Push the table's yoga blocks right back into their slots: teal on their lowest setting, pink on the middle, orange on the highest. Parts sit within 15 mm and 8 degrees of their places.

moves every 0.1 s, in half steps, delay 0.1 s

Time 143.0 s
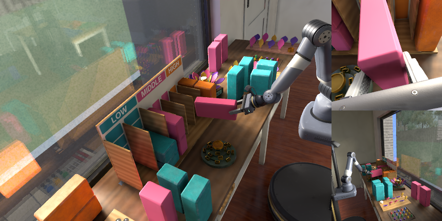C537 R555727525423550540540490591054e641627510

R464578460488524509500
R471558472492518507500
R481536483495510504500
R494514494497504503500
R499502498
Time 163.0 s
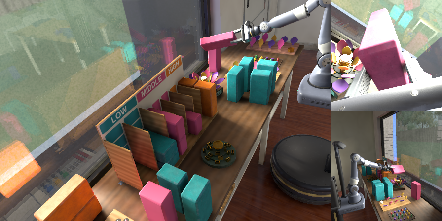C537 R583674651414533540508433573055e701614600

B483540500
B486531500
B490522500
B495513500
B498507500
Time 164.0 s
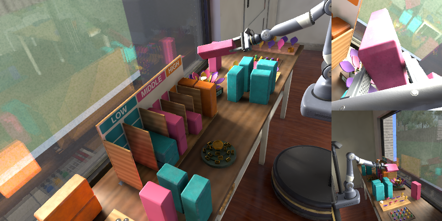C537 R575674623414533540508433574055e694614573

B487553500
B488548500
B490539500
B494525500
B498511500
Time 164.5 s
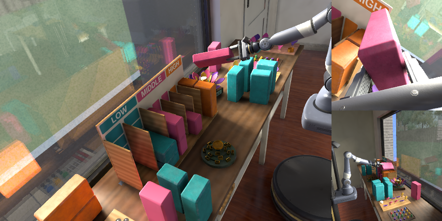C537 R565674596414533540508433573055e684614545

hold
hold
hold
hold
hold
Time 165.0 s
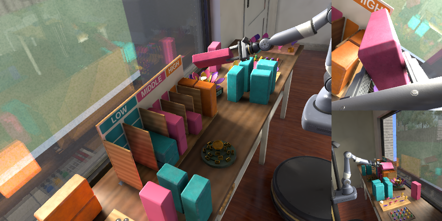C537 R565674596414533540508433574055e684614544

hold
R499506479496502506500
R496514453490502512500
R492522424485504518500
R489526404480508522500
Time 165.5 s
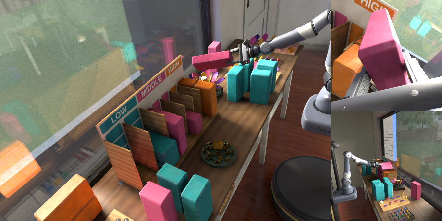C537 R564676589413530539513438577055e683614543

R490528395478508523500
R492526396480508520500
R494526396480510520500
R495526393480510520500
R496528395479510518500
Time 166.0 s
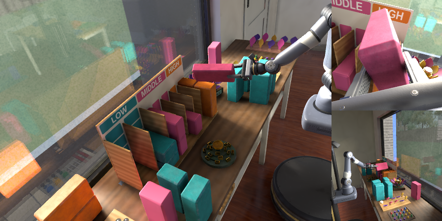C537 R561684560412521543531458585055e677616538

R495530398479512518500
R490540403480512516500
R484550410479512512500
R476560417478512510500
R469566426480512509500
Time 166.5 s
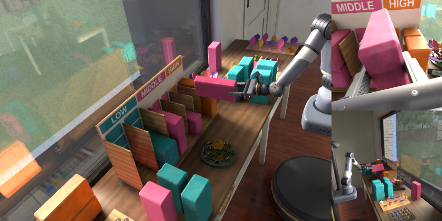C537 R558696533415518549546482587055e662622525

R461572433482510509500
R456568444483510511500
R464552460486508509500
R475534473491504505500
R490514489
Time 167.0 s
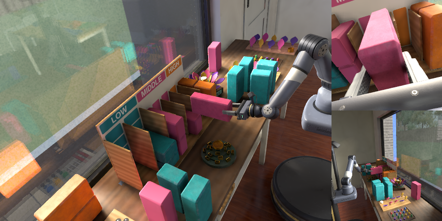C537 R547714517419520555556500583054e643638510

hold
hold
hold
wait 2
R501494504
hold
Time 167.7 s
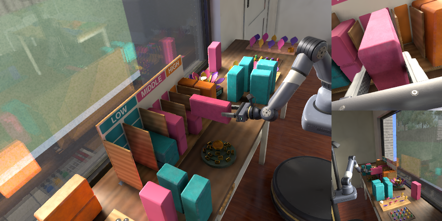C537 R547715516419521554555500583054e643638509

hold
hold
R494504506
R486510514
R477512519499500503500
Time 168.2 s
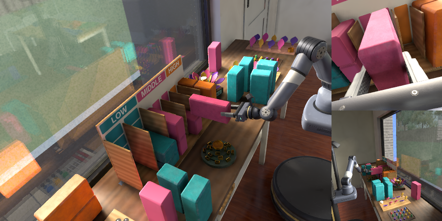C537 R545716518419521554555500583054e642638510

R471512521
R465510526
R457506533
R444504539
R434502545
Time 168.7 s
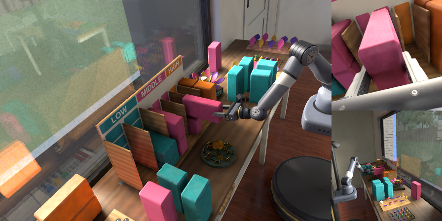C537 R533719526419521554556501583054e634645514

R431504551
R431504551500500500500
R430504549
R432502548
R441504543
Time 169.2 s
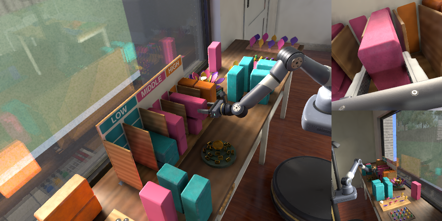C537 R513721539419521554556501583054e624655522

R453506534
R471506521
R487506511500500500535
R496502506
hold
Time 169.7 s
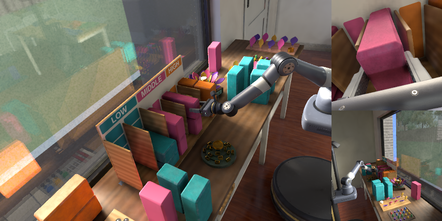C537 R505722545419521554556500583065e620660524

hold
hold
hold
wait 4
R504498499
hold
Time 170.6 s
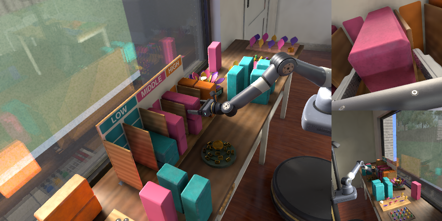C537 R505723545419521554556500583089e620661525

hold
hold
R518490491
R535482479
R556474467
R567466463501496497500
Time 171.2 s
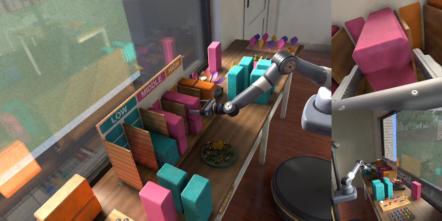C537 R508721542419521554556500583089e622657523

R563450481504486492500
R546442511505478485516
R526444537506472481500
R508452552507470478500
R498458560508470480500
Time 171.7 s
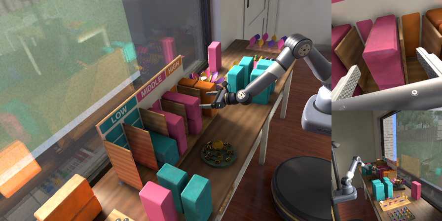C537 R522708543413529540539491592105e639636530

R495460563508468482500
R497464569509468484500
R501464572508466487500
R505468573508466487500
R508470569509468488500
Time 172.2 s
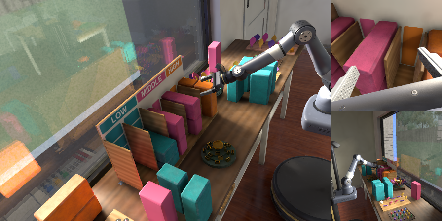C537 R520698559410539518510479597105e645631542

R508476552506474494500
R508484533503482497500
R506492517
hold
R503500501500500500500
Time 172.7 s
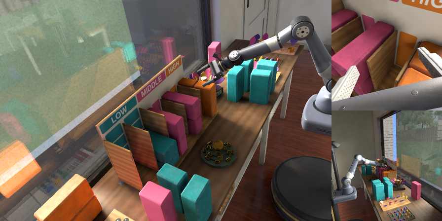C537 R522693571411545502489474596105e648630551

hold
hold
B501496500
B504489500
B507481500
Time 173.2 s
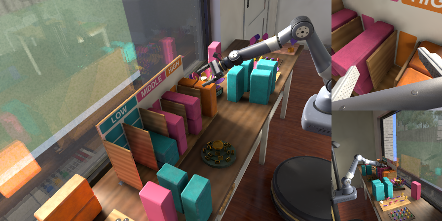C537 R522693572411545502489474596105e648630552

B510474501
R503498501 B512467501
B514460501
B516455500
B518450501
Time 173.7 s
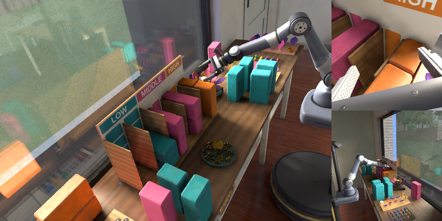C537 R526693588411545502489474596105e652630568

B520445501
B521440501
B522438501
B523435501
B523435501
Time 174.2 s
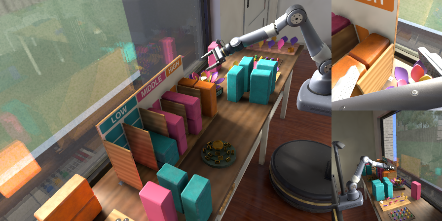C537 R534693619411545501488474596105e660630600

B523434501
B523436501
B523437501
B522439501
B520443500
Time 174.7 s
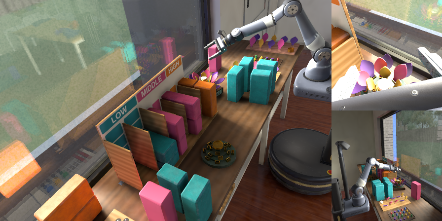C537 R544693659411545501488474596105e671630643

B519446500
B517452501
B515458501
B513464501
B511471500
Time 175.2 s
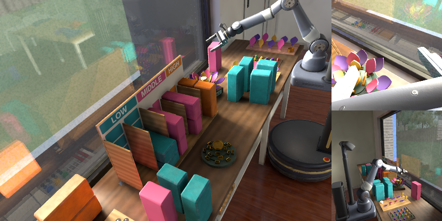C537 R550693684411545501488474596105e676630665

B508478500
B505485500
B502493501
hold
hold
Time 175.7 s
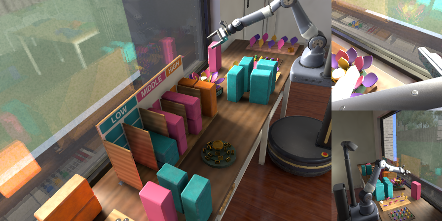C537 R553693695411545500487474596105e679630676

hold
hold
R507500514501494497500
R513504529505486496500
R518510551509478495500
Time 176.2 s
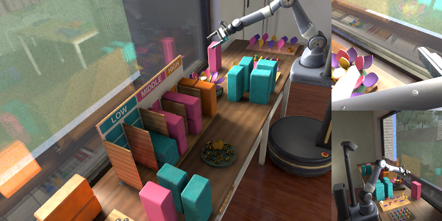C537 R553694696411546498484473595105e679631678

R524512561510470492500
R528514566510468492500
R532516565511468494500
R535518566511468494500
R537518567511468496500
